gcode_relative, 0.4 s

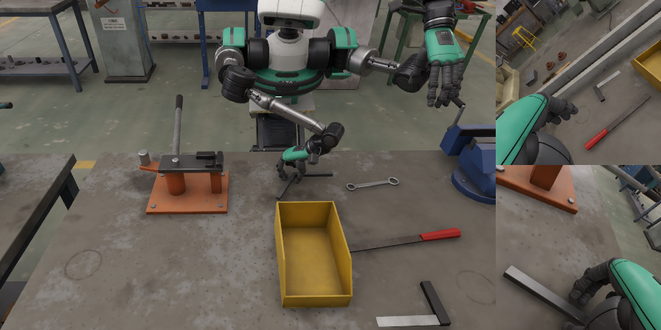R 497 -16 15, 1 0 -100, -50 -87 0, 27, tips 15 26 125, 24 68 125, 7 68 125, -10 40 66, -22 39 60. L 573 264 364, 0 0 -100, -100 0 0, 96, tips 15 12 123, 21 -106 124, 4 -106 125, -13 -107 122, -28 -104 102. Camera 1269 -168 707, -77 1 -64, 1 100 0

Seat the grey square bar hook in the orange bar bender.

T1 G91 G1 X0.0 Y0.0 Z0.0 A0.0 B0.0 C0.0 S14.2
T1 M100 (thumb) 0.1 7.3 0.1
T1 M100 (index) 0.1 -7.3 0.1
T1 M100 (middle) 0.0 -7.9 0.0
